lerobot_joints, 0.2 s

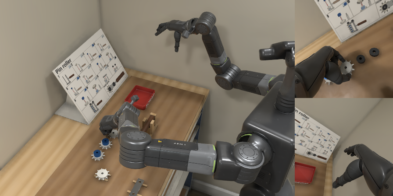R joints 68 13 -17 100 14 -102 19, 597 -183 331, 38 -1 -92, 92 0 38, 96, tips 15 -12 123, 21 106 124, 4 106 125, -13 107 122, -28 104 102. L joints 96 35 -114 85 56 -51 88, 615 181 26, 4 -15 -99, -96 -27 0, 26, tips 14 -16 124, 15 -70 126, 7 -45 63, -10 -43 56, -22 -42 51. Torso joints 313. Base. Camera -148 914 1100, 47 -61 -64, -78 -62 1
{"right_j1.pos": 68.0, "right_j2.pos": 12.8, "right_j3.pos": -16.9, "right_j4.pos": 99.9, "right_j5.pos": 14.3, "right_j6.pos": -102.5, "right_j7.pos": 18.6, "right_grip.pos": 100, "right_thumb_x.pos": 15.0, "right_thumb_y.pos": -12.1, "right_thumb_z.pos": 123.1, "right_index_x.pos": 21.1, "right_index_y.pos": 105.7, "right_index_z.pos": 124.2, "right_middle_x.pos": 4.0, "right_middle_y.pos": 106.3, "right_middle_z.pos": 125.3, "right_ring_x.pos": -12.5, "right_ring_y.pos": 106.7, "right_ring_z.pos": 121.6, "right_little_x.pos": -28.1, "right_little_y.pos": 104.4, "right_little_z.pos": 102.2, "left_j1.pos": 95.7, "left_j2.pos": 34.6, "left_j3.pos": -114.1, "left_j4.pos": 84.9, "left_j5.pos": 56.5, "left_j6.pos": -50.6, "left_j7.pos": 87.9, "left_grip.pos": 27, "left_thumb_x.pos": 14.5, "left_thumb_y.pos": -16.5, "left_thumb_z.pos": 124.3, "left_index_x.pos": 14.6, "left_index_y.pos": -70.3, "left_index_z.pos": 125.6, "left_middle_x.pos": 6.6, "left_middle_y.pos": -44.8, "left_middle_z.pos": 62.7, "left_ring_x.pos": -9.8, "left_ring_y.pos": -42.8, "left_ring_z.pos": 55.8, "left_little_x.pos": -21.5, "left_little_y.pos": -41.5, "left_little_z.pos": 51.0, "t1.pos": 313.0, "forward.pos": 0.0, "left.pos": 0.0, "turn_left.pos": 0.0}

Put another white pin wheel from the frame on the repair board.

{"right_j1.pos": 68.0, "right_j2.pos": 12.8, "right_j3.pos": -16.9, "right_j4.pos": 99.9, "right_j5.pos": 14.3, "right_j6.pos": -102.5, "right_j7.pos": 18.6, "right_grip.pos": 100, "right_thumb_x.pos": 14.9, "right_thumb_y.pos": -12.0, "right_thumb_z.pos": 123.1, "right_index_x.pos": 21.1, "right_index_y.pos": 105.6, "right_index_z.pos": 124.2, "right_middle_x.pos": 3.9, "right_middle_y.pos": 106.3, "right_middle_z.pos": 125.3, "right_ring_x.pos": -12.6, "right_ring_y.pos": 106.7, "right_ring_z.pos": 121.6, "right_little_x.pos": -28.2, "right_little_y.pos": 104.3, "right_little_z.pos": 102.2, "left_j1.pos": 95.8, "left_j2.pos": 34.6, "left_j3.pos": -114.1, "left_j4.pos": 84.9, "left_j5.pos": 56.5, "left_j6.pos": -50.7, "left_j7.pos": 87.9, "left_grip.pos": 29, "left_thumb_x.pos": 14.6, "left_thumb_y.pos": -15.1, "left_thumb_z.pos": 124.3, "left_index_x.pos": 14.7, "left_index_y.pos": -72.3, "left_index_z.pos": 125.6, "left_middle_x.pos": 6.6, "left_middle_y.pos": -45.1, "left_middle_z.pos": 63.3, "left_ring_x.pos": -10.0, "left_ring_y.pos": -43.1, "left_ring_z.pos": 55.6, "left_little_x.pos": -21.1, "left_little_y.pos": -41.5, "left_little_z.pos": 51.0, "t1.pos": 313.0, "forward.pos": -0.1, "left.pos": 0.0, "turn_left.pos": 0.0}
